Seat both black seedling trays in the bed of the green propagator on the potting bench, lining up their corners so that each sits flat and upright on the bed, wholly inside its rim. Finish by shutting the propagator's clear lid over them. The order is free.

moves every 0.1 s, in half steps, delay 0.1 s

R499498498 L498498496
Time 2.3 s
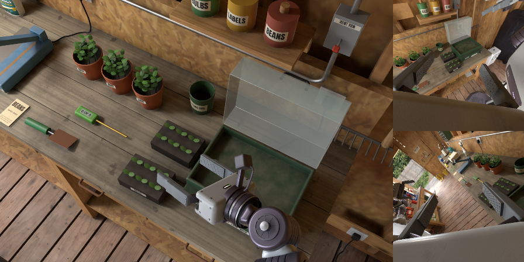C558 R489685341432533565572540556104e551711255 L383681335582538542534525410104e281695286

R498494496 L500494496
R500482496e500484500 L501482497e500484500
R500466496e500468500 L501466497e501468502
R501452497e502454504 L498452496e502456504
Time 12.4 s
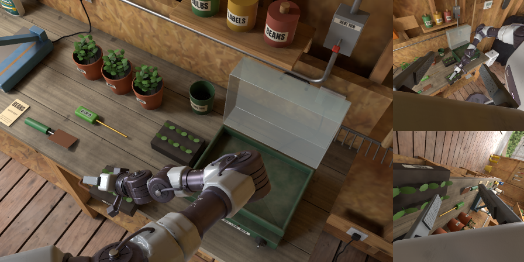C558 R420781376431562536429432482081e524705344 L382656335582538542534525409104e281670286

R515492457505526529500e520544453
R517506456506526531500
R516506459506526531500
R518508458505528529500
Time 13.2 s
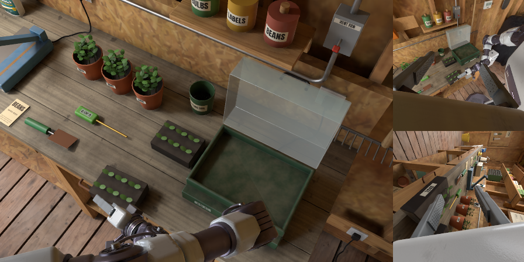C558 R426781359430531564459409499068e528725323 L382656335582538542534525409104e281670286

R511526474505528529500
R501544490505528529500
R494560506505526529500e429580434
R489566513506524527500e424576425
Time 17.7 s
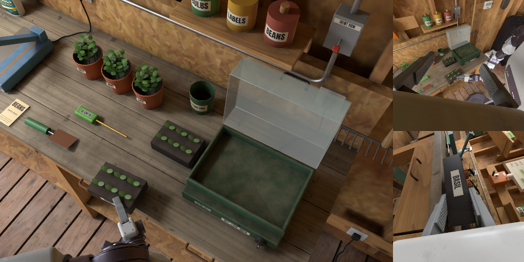C558 R431799370456501590500400501044e501755294 L382656335582538542534525410104e281670286

R502468499
hold
hold
hold
R526470513501512506500
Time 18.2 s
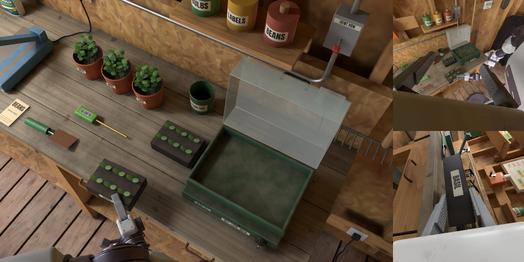C558 R431794370456501590500400501044e506753296 L382656335582538542534525410104e281670286

R552444528500524509500
R572426540500532512500e524490485
R578422542499536514500e519492480
R580418542500538516500e512496475
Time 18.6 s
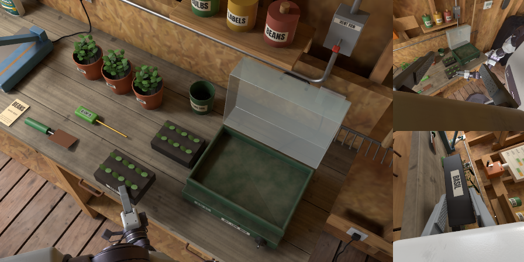C558 R439785376469501595505400502044e509751294 L382656335582538542534525410104e281670286

R579418539500536516500e502502471
R580418541499536514500e493508463
R581418540501538513500e482514467
R580420538501538513500e468518474
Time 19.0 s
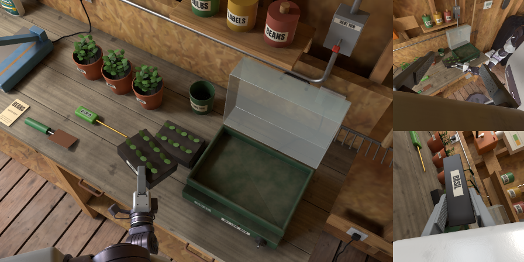C558 R456769385495502600516401503044e511751288 L382656335582538542534525410104e281670286

R580426533499538514500e456522478
R586440523499536514500e452522479
R594456512501536513500e446524477
R602476499500538512500e446522473
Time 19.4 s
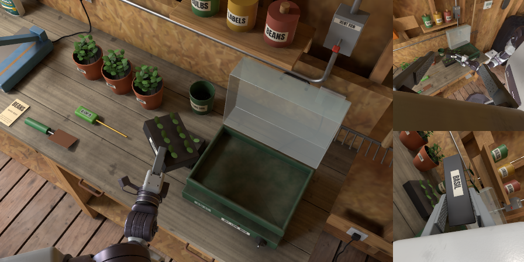C558 R473755392521505598527404500044e503755283 L382656335582538542534525410104e281670286

R609496486498538513500e454516475
R613508477498538513500e459512475
R614516474498536513500e464510481
R614520471498536513500e472508490
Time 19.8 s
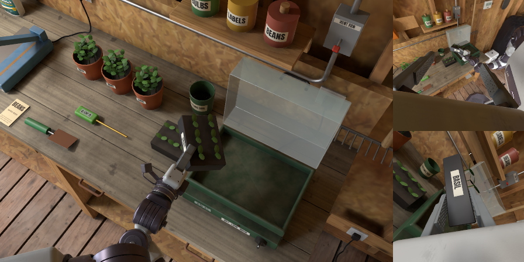C558 R494753390545511589535406493044e494758278 L382656335582538542534525410104e281670286

R616520470498538513500e468508499
R614520471498538513500e472508511
R612520470498538513500e469508519
R611518469498536513500e471508525
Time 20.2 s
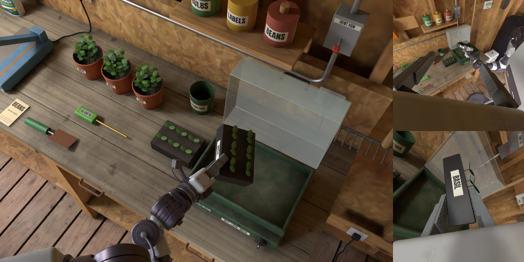C558 R518758384565519574542410486044e488760277 L382656335582538542534525410104e281670286

R611520469498536513500e481504536
R603520471497536511500e482502542
R595524473497534511500e479502546
R574536477498526508500e487502535
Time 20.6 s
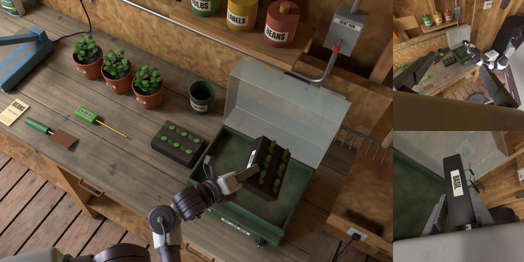C558 R540762378580527554545414477044e485761282 L382656335582538542534525410104e281670286

R552544483498518505500e502500520
R526548490499510503500
R510546497
R501540497
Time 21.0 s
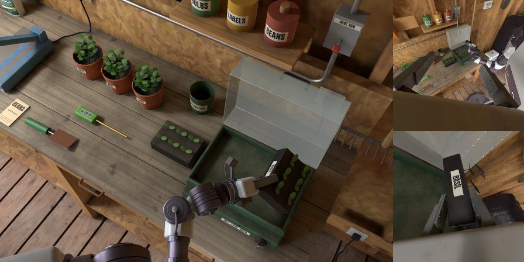C558 R552771375585533542547416472044e484761287 L382656335582538542534525410104e281670286

R499530498
R498514496
hold
R499496498
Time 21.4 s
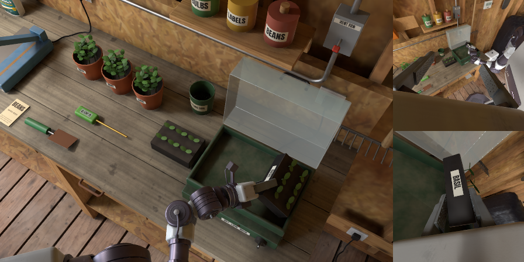C558 R552778375585533541547416472044e483761285 L382656335582538542534525410104e281670286

R499496498501500497500
hold
hold
R501498497499500498540
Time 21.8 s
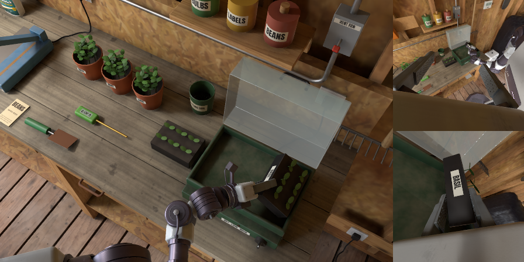C558 R552778375585533541546416472044e483761285 L382656335582538542534525410104e281670286

R501498497499500498540
R501498497499500498540
R499500498500500500540
R502500499500500500540
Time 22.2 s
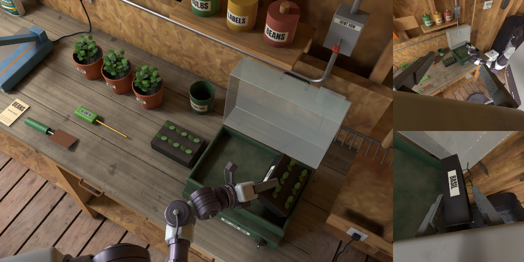C558 R552778375585533541546416472063e483761285 L382656335582538542534525410104e281670286

R502498499502500499537
hold
hold
hold
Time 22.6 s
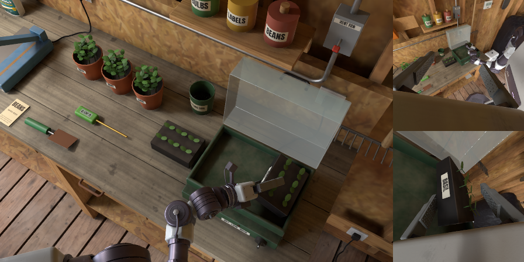C558 R552778375585532541546416472099e483761286 L382656335582538542534525410104e281670286

hold
R500500500497500504500
R497502504496500509500
R497504506495500512500
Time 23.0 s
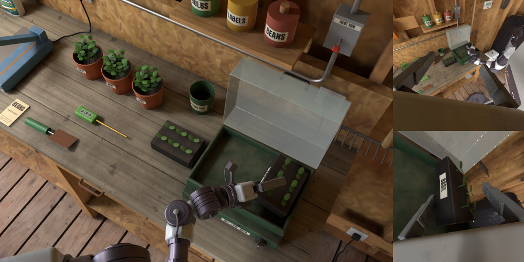C558 R552778375585534541547416473104e483761286 L382656335582538542534525410104e281670286

R497506506493500513500
R497504506492500514500
R495504507493500516500
R495506507493500516500
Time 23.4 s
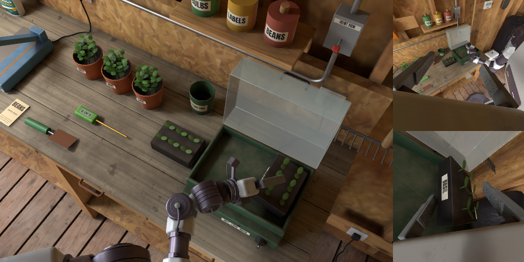C558 R551780377581544539555419477104e483761289 L382656335582538542534525410104e281670286

R495506507493500516500
R495506507492500514500
R495504507492500514500
R494506506493500516500e507494530
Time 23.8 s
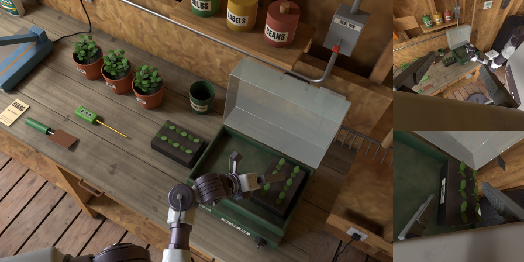C558 R550781379576554536563424482104e482761295 L382656335582538542534525410104e281670286

R495506507494500515500
R497504504494500510500
hold
R499500498
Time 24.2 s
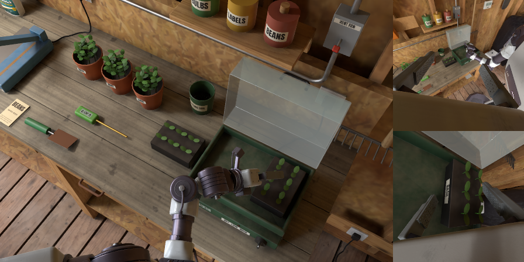C558 R549782381571562534569429485104e483759300 L382656335582538542534525410104e281670286

hold
hold
hold
R502498499
R500484500500498500500e490500510
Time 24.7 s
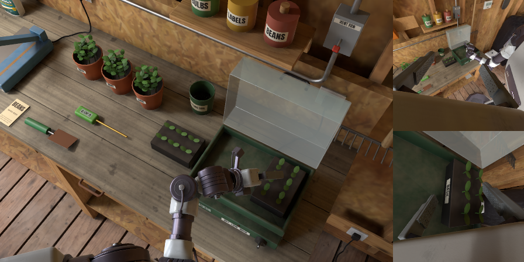C558 R549783381571562534569429485104e483759301 L382656335582538542534525410104e281670286

R496460502500496500500e473498529
R484446513496488497500e453496544
R467450532491478496500e442492552
R452464549488470495500e436490549
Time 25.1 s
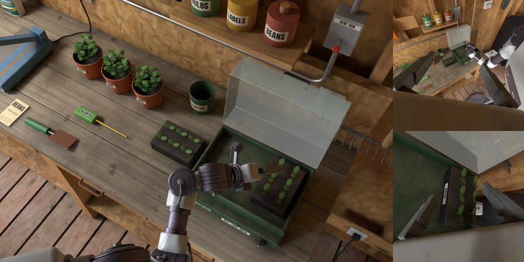C558 R547775383569562537569428490104e478759305 L382656335582538542534525410104e281670286

R444482560487466493500e442490539
R442494564486464492500e462492526
R442500564487464493500
R443500563487464493500
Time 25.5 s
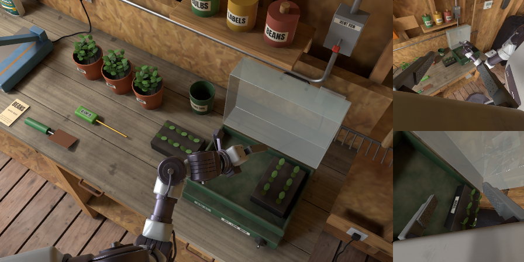C558 R535772395562563547565425514104e468757313 L382656335582538542534525410104e281670286

R443500563489464492500
R441498562489464492500
R439500563487464493500
R439498563487462493500e505490525
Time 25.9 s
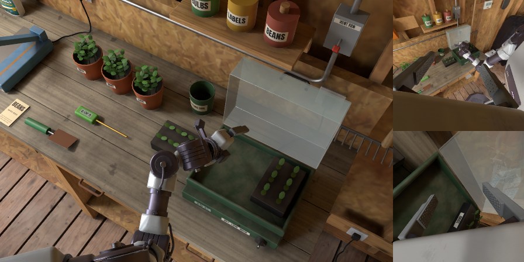C558 R523772409552565556555424536104e466756316 L382656335582538542534525410104e281670285

R440500561487462493500e506490524
R440500561488462495500e501488527
R440500561488464495500e497484531
R442500557487464493500
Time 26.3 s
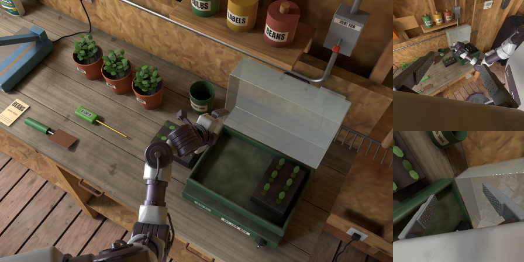C558 R511772422540568561539427556104e467754321 L382656335582538542535525410104e281670285

R444500551487464493500
R445502542487462493500
R449504528488462495500
R454506516488464495500
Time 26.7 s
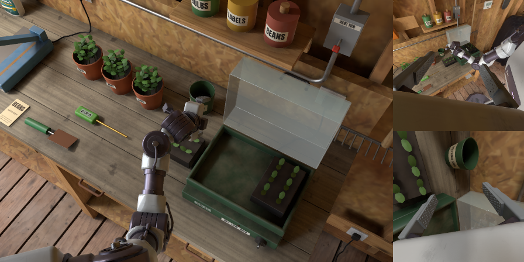C558 R499773432528572563519431570104e466751327 L382656335582538542534525410104e281670285

R459508509488464495500
R460510506487462493500
R460508506487462493500
R460508506487464493500
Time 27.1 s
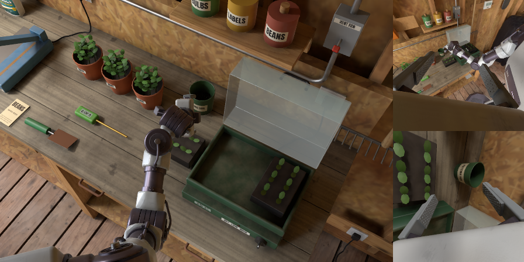C558 R490775435515577562496438578104e465750329 L382656335582538542534525410104e281670285

R460508506487464493500
R461510503485464494500
R462508502488466495500
R465506503488468495500
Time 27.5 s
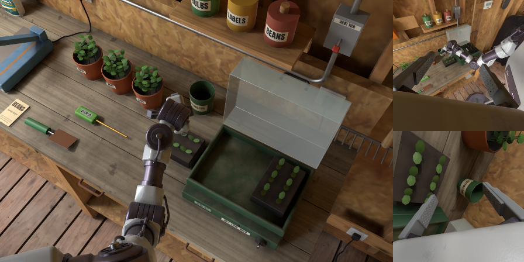C558 R482777437504583556473446580104e463748332 L382656335582538542535525410104e281670285

R468506504490470494500
R474508503491474496500
R477514499492478498500
R482518501495484498500
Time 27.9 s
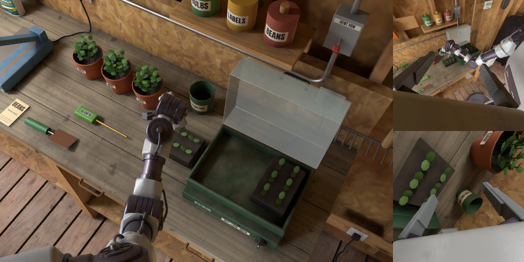C558 R476779437496586550455454576104e462745335 L382656335582538542534525410104e281670285

R490526499497490499500
R499524498
R501514497
hold
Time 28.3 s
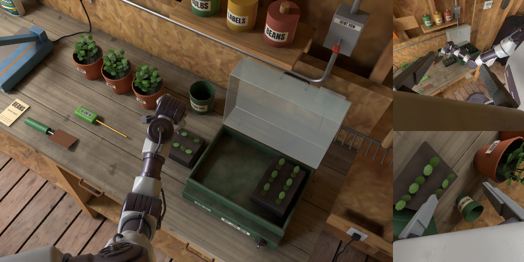C558 R474784438493587548450455574104e461744336 L382656335582538542534525410104e281670285

hold
hold
R504508498
R504526498
R501542497
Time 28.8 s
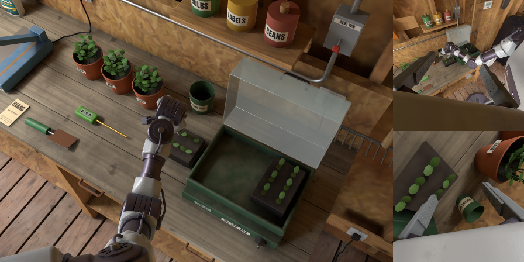C558 R474786438493587548450455574104e461744336 L382656335582538542534525410104e281670285

R501546497
R501542497
R501544497498500501500
R499536498
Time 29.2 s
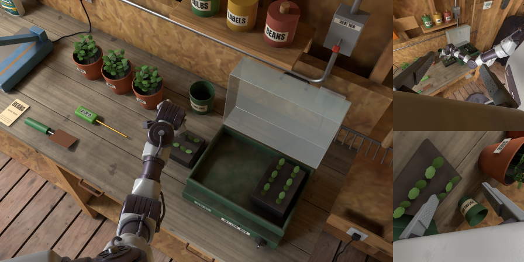C558 R474790438495587549449456574100e461744336 L382656333582538542534525410104e281670285

R499528498
R499524498
R501522497
R493520492
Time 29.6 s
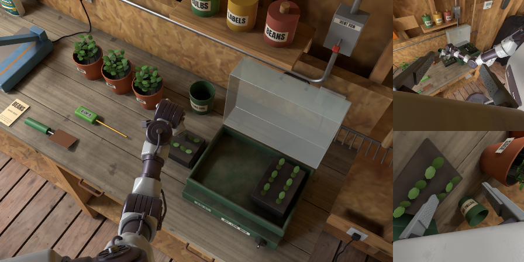C558 R474790438497588547449458575101e462744337 L382656334582538542534525410104e282670286

R482518485
R466518471
R450518459
R438518450
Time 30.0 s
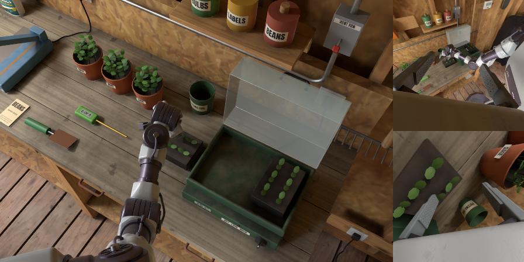C558 R470790435496588548449457574102e460746334 L382656335582538542534525410104e281670286

R428516444
R425516443
R425516443
R425516443
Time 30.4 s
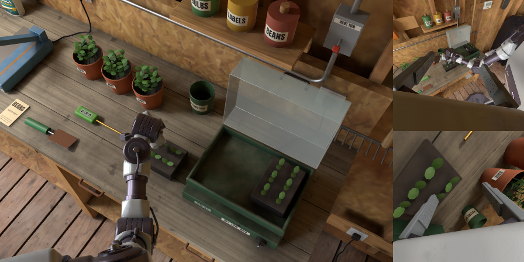C558 R457790425496588548449457574102e457752324 L382656334582538542534525410104e281670285

R427516442
R425514443
R424514441
R428514444
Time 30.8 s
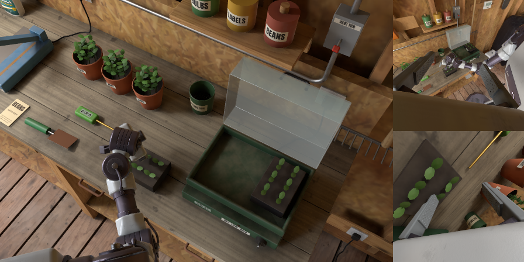C558 R442790414496588548449457574102e459756317 L382656334582538542534525410104e281670286

R433512448
R437512452
R442510457
R449510462
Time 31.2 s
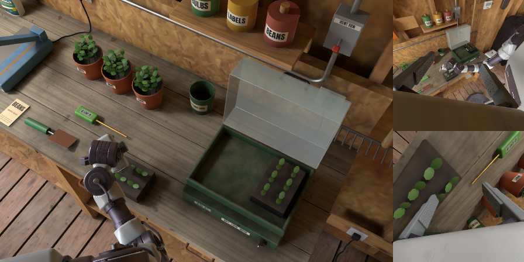C558 R430790405496588548449457574102e463757314 L382656334582538542534525410104e281670286

R456510465
R462510468
R468510474
R476510481
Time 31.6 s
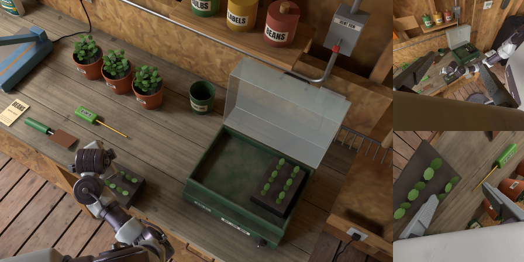C558 R422790400496588548449457574102e467756316 L382656334582538542534525410104e281670286

R486510487
hold
hold
R493478492500500504467
R494446489501500506500
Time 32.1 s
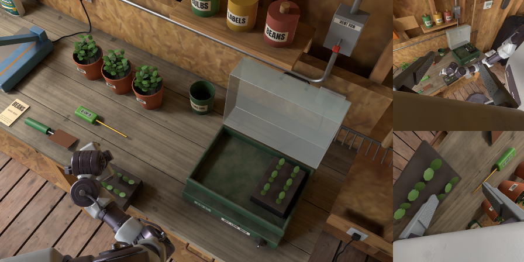C558 R421790399496588548449457574102e467756317 L382656334582538542534525410104e281670286

R496430484512500514500
R496442468520500519500
R494466455526500522500
R492484452529498523500
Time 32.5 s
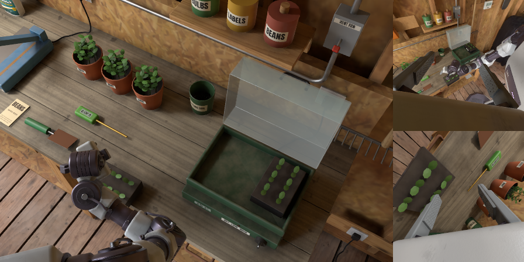C558 R419780396490584554452449571079e476753321 L382656335582538542534525410104e281670286

R491496450530498522500e516538388
R491496450530500522500
R492496452531500524500
R494496451531498524500
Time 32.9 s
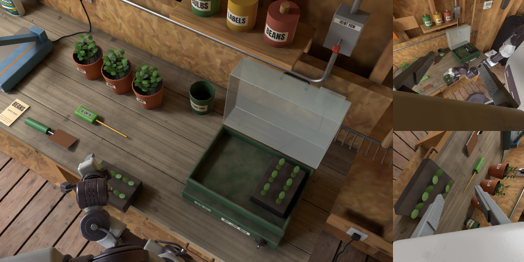C558 R418778387478569569460429558069e482759303 L382656334582538542534525410104e281670286

R494494448531498524500
R494494448531498524500
R495494450531498524500
R497496449533498523500
